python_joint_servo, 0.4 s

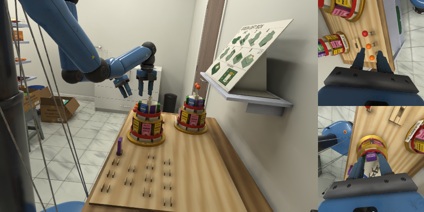R joints -45 34 77 -1 -110 115, 467 172 238, 2 1 -100, 94 34 2, 43. L joints 53 -3 106 36 -101 2, 385 408 152, 46 -35 -81, -59 56 -58, 36. Torso joints 838. Base. Camera 339 -821 523, 20 92 -33, 98 -17 11
right.servo_j([-0.789, 0.593, 1.346, -0.010, -1.920, 2.012])
right.gripper.move(0.043)
left.servo_j([0.931, -0.049, 1.848, 0.633, -1.761, 0.040])
left.gripper.move(0.036)
torso.move(0.838)
base.move(0.000, 0.000, 0.000)

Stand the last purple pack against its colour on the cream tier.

right.servo_j([-0.813, 0.488, 1.597, -0.082, -1.972, 1.777])
left.servo_j([0.930, -0.049, 1.847, 0.632, -1.760, 0.041])
